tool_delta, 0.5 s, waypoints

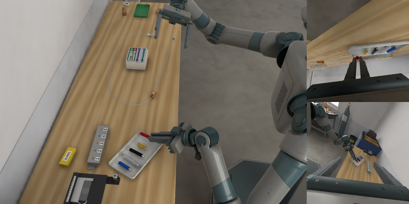R 87 688 1157, -15 39 -91, -94 -33 2, 128. L 9 957 834, -74 50 44, -50 2 -87, 13. Camera 1007, 1 67 74, 100 -1 0

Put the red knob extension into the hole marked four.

R499500499 L460497519483510438487
